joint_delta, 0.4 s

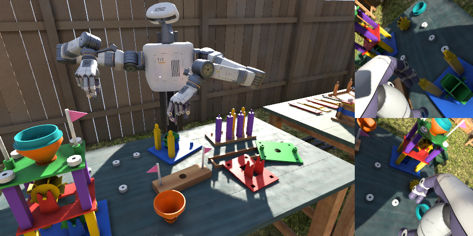R joints 133 76 -113 123 82 -75 48, 480 -320 301, 0 1 -100, 100 0 0, 52, tips 15 13 124, 24 80 125, 6 80 125, -10 40 66, -21 39 60. L joints 74 35 -67 104 80 -69 0, 532 31 191, 1 0 -100, -43 90 0, 43, tips 15 -18 125, 24 -75 125, 7 -76 126, -10 -40 63, -21 -39 58. Torso joints 591. Base. Camera 1325 -9 529, -92 3 -40, 5 100 -4

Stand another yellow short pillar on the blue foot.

R500499500500500499500500t500500500i500500500m500500500r500500500l500500500 L477626572520777371077499t500500500i500500500m500500500r500500503l500500501 B500500500
